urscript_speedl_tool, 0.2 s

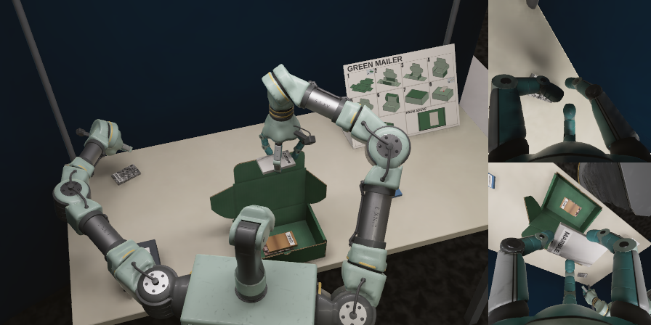R 51 1030 1048, 0 100 0, -95 0 -30, 59, tips 0 -36 146, 32 20 147, -34 20 146. L -508 1283 1393, -17 77 62, -22 -64 74, 9, tips 0 0 146, 16 -9 109, -16 -10 108. Base. Camera 1409, -3 70 71, 100 4 0

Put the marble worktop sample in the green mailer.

speedl(in_tool([0.001, 0.000, 0.119, 0.00, 0.00, 0.00]), a=5) # right
rq_move(176) # right
set_thumb([0.000, 0.000, 0.000]) # right
set_index([0.000, 0.000, 0.000]) # right
set_middle([0.000, 0.001, -0.005]) # right
speedl(in_tool([-0.012, -0.048, 0.072, 0.00, 0.00, 0.00]), a=5) # left
rq_move(238) # left
set_thumb([0.000, 0.000, 0.000]) # left
set_index([0.000, 0.000, 0.000]) # left
set_middle([0.000, 0.000, 0.000]) # left
set_base([0.000, 0.000, 0.00])
